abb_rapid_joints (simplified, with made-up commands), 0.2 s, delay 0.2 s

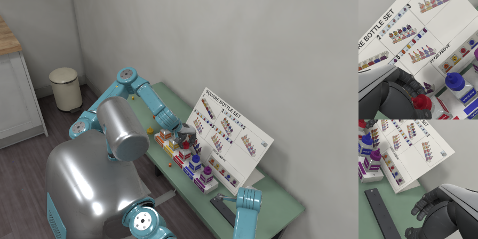R joints 125 88 -86 125 96 -76 17, 439 -342 153, -1 0 -100, 92 39 -1, 25, tips 15 27 124, 24 67 125, 6 66 125. L joints 125 25 -94 121 73 -89 97, 478 48 118, 0 0 -100, -100 0 0, 26, tips 14 -25 124, 24 -65 125, 7 -67 125. Torso joints 198. Base. Camera -148 -657 1092, 47 58 -66, 81 -59 6
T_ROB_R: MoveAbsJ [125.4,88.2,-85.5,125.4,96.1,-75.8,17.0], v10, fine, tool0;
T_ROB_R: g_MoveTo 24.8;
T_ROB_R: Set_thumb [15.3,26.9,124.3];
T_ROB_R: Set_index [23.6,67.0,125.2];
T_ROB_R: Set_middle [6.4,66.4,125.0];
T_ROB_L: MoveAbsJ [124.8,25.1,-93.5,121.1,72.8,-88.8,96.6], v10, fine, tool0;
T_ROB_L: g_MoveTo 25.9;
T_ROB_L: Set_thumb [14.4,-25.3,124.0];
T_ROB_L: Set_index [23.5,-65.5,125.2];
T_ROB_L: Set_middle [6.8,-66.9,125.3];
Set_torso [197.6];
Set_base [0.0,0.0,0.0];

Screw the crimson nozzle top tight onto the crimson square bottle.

T_ROB_R: g_MoveTo 25.1;
T_ROB_R: Set_thumb [15.3,26.5,124.6];
T_ROB_R: Set_index [23.6,67.2,125.3];
T_ROB_R: Set_middle [6.4,66.6,125.1];
T_ROB_L: MoveAbsJ [123.8,25.0,-94.3,121.6,71.4,-88.5,97.4], v30, fine, tool0;
T_ROB_L: g_MoveTo 10.6;
T_ROB_L: Set_thumb [17.0,-43.2,119.1];
T_ROB_L: Set_index [22.3,-58.3,123.2];
T_ROB_L: Set_middle [6.4,-57.6,122.1];
